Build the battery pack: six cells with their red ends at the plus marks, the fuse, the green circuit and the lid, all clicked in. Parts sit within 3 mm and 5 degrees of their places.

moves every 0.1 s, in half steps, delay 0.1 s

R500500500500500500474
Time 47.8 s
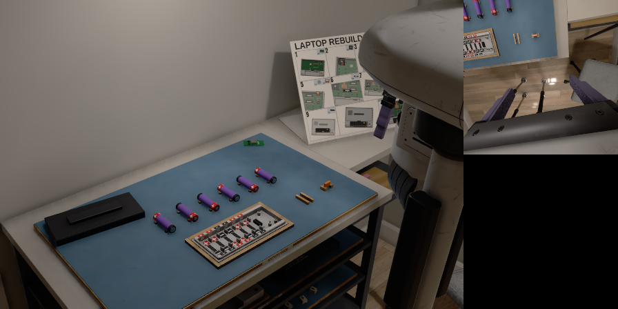C530 R587626502487599505569506572110e663577439

R486504498501496501500
R463512496503488506500
R439520495505480507500
R420526492506474511500
R405530491508468512500
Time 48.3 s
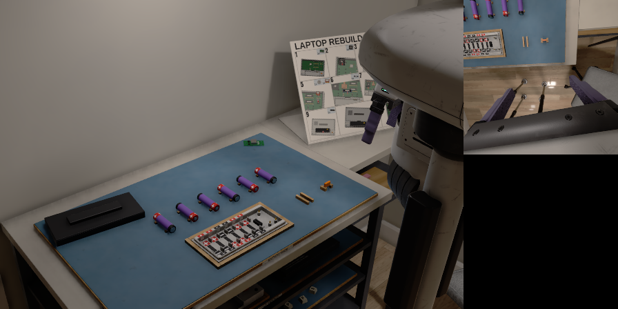C530 R578629501483598505561506579110e662579444

R396532489508466515500
R392532487508464515500
R389532487508464515500
R389532487508464515500
R389532487506464517500
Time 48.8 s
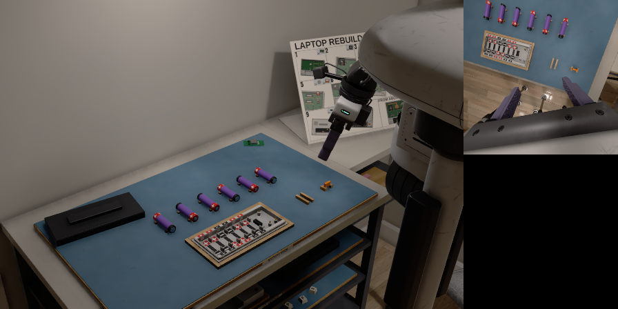C530 R550638497469595504532506595084e656583466

R390532486506464517500
R390530486506464517500
R390530486503464517500
R390530486502464518500
R389528485502464518500
